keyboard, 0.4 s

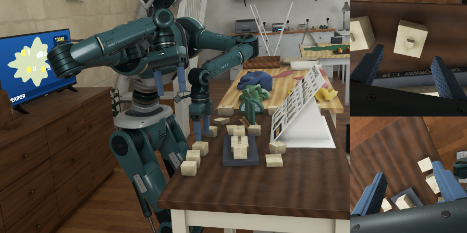R -28 233 1172, 7 96 -26, -86 19 48, 66. L 65 445 1390, 0 100 0, 44 0 90, 68. Base. Camera 522, -2 26 97, 100 7 0

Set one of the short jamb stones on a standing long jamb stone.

L> a8 f33 w4
